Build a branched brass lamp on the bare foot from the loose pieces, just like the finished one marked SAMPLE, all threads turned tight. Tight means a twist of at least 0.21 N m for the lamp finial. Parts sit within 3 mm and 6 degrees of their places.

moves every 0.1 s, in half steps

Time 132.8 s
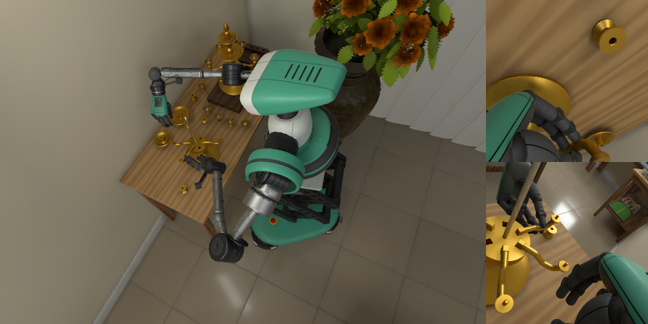C563 R392776448503600502490502400023t515528624i524566626m507566626r490540566l479540559e470743478 L414796405419506558488401494007t515466625i524443626m506444626r490457556l478458551e465760296

R486402552513526500500 Lt500501499i500498499m500497499
R486402559512528502500 L500496500t499502500i500498500m500497500
R488404565511530505500 L503498499t499507499i500492499m500492499r500501504l500501503
R489404570512530508500 L505498497i500491500m500493500
R492406573512530510500e512444529 L514500490i499493500r500502507l501502506
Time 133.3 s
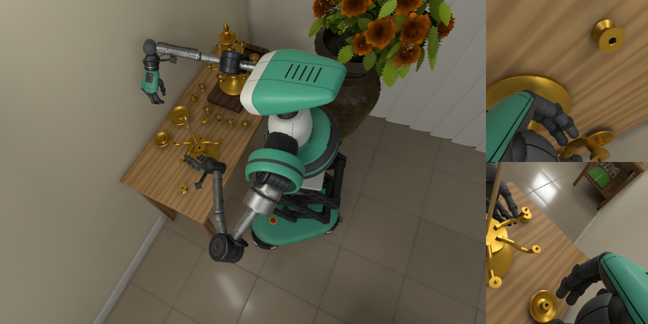C563 R389754461503599510469510406023t515528624i524566626m507566626r490540566l479540559e470730482 L414796405419506558488401494017t515469625i524437625m506437625r490458558l478459552e465760296

R498408573512530510500 L524498482i500498500m501498500l500501504
R504410575514530510500 L529496480i500501500r500500504l500500502
R510412576513528512500 L529498480i500502500r500500502l500500502
R516414578513528512500 L524502478497496497500r500500502
R519418579510530514500 L516510476494488492500
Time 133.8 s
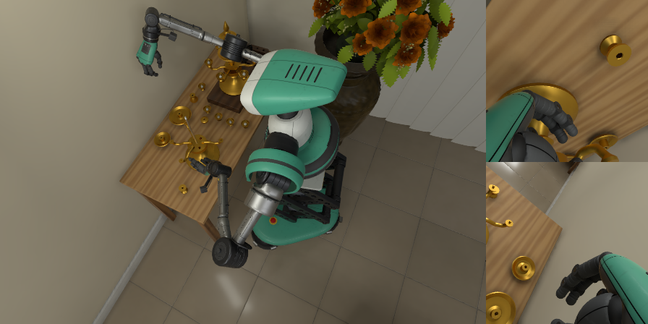C563 R390729483497598521443515420023t515528624i524566626m507566626r490540566l479540559e474718490 L420796400419507558487401494024t514473624i524434625m507434625r490459564l478460558e469756292

R525420581510530514500 L510516474490480486500r500500502l500500502
R528424584511530512500 L507522471487472481500r500501501
R534430588511530512500 L506520468486462477500
R539436590511530512500 L504520466485456472500
R544446593509530511500 L504518468486452471500
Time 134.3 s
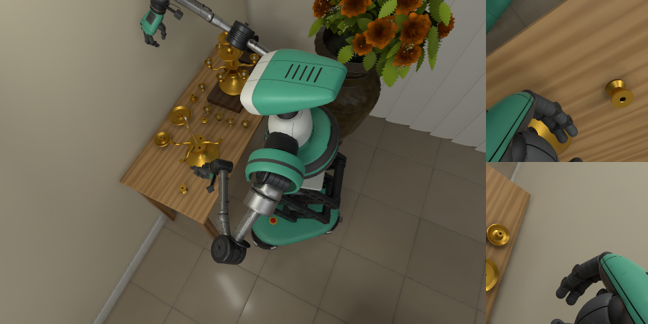C563 R397711505493595531422514439023t515528624i524566626m507566626r490540566l479540559e482712499 L422801391410527533471404499024t514473624i524434625m507434625r490460566l478460559e467760296

R548456596508530509500 L505516470489452469500
R553474600504530508500e545494543 L504510472490450470500e474520538
R555488601502528507500 L504508472493448469500
R557510601501526504500 L504506474495448469500
R553528598499524504500 L505506476497450470500
